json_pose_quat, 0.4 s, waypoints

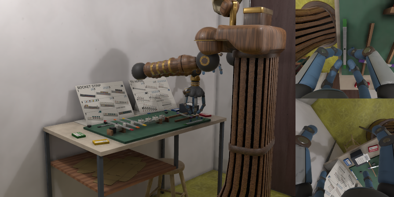R 450 -678 318, 0 0 -100, 0 100 0, 195, tips 0 -110 179, 109 0 179, 0 109 179, -109 0 179. L 315 -112 94, 0 0 -100, 86 51 0, 30, tips 0 25 179, 24 0 179, 0 -25 179, -25 0 179. Base. Camera -612 1918 573, 53 -83 -17, -84 -54 0
{"right": {"position": [0.450, -0.678, 0.318], "rotation": [0.001, 0.000, -1.000, -0.001], "gripper": 0.195, "thumb": [0.000, -0.110, 0.179], "index": [0.109, 0.000, 0.179], "middle": [0.000, 0.109, 0.179], "ring": [-0.109, 0.000, 0.179]}, "left": {"position": [0.315, -0.112, 0.094], "rotation": [0.001, -0.496, -0.868, -0.001], "gripper": 0.030, "thumb": [0.000, 0.025, 0.179], "index": [0.024, 0.000, 0.179], "middle": [0.000, -0.025, 0.179], "ring": [-0.025, 0.000, 0.179]}, "base": [0.000, 0.000, 0.000]}

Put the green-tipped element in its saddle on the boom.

{"right": {"rotation": [0.000, 0.000, -1.000, -0.001]}, "left": {"position": [0.315, -0.111, 0.039], "rotation": [0.000, -0.496, -0.868, -0.001], "gripper": 0.031, "thumb": [0.000, 0.024, 0.179], "index": [0.023, 0.000, 0.179], "middle": [0.000, -0.023, 0.179], "ring": [-0.023, 0.000, 0.179]}}
